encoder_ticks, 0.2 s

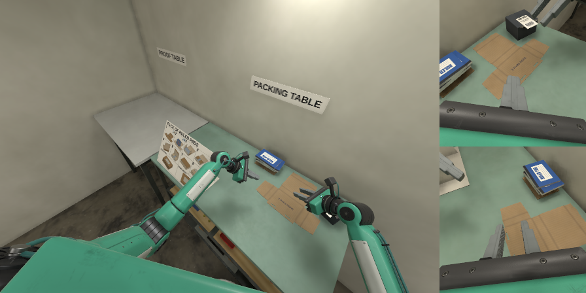R joints -3 27 -2 115 51 -61 148, 554 -254 1107, 62 49 -61, 66 -75 6, 28. L joints 25 6 -30 88 -119 70 -65, 598 -65 1106, 13 -82 -56, -98 -2 -19, 0. Torso joints 931. Base. Camera 135 16 1726, 71 15 -69, 20 -98 0
2019,2351,2025,3359,2624,1348,3734,28,2335,2120,1710,3046,693,2842,1306,0,931,0,0,2048

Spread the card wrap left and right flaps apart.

1955,2386,2084,3362,2645,1404,3681,28,2410,2070,1697,2907,715,2830,1220,0,930,0,0,2048
